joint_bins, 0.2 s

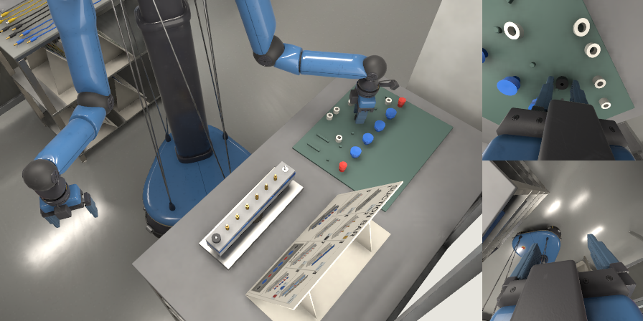R joints 24 9 105 0 -114 -24, 445 -378 135, 0 0 -100, 0 -100 0, 94. L joints 59 7 89 0 -96 -166, 284 557 34, 0 0 -100, -96 29 0, 35. Torso joints 733. Base. Camera 1078 -38 1207, -53 12 -84, 27 96 -4

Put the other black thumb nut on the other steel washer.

128 128 128 128 128 128 255 128 128 123 128 133 128 95 128 128 128 128
